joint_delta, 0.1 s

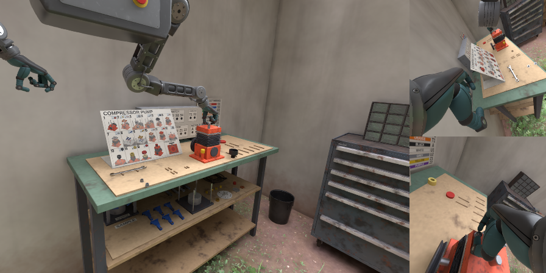R joints 33 -18 96 107 144 48 -172, 195 -634 198, 0 -1 -100, -18 -98 1, 6, tips 17 32 106, 18 63 108, 6 44 70, -10 41 62. L joints 30 70 -56 133 75 -50 -23, 340 160 361, -1 0 -100, -26 97 0, 30, tips 15 -16 107, 16 -78 108, 6 -44 74, -10 -40 66. Torso joints 699. Base. Camera -677 209 425, 71 -66 -24, -67 -74 6

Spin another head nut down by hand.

R499500499500504503500498t500502499i500500500m500500500r500500500 L500500500500499501500501t500500500i500501500m500500500r500500499 B500500500
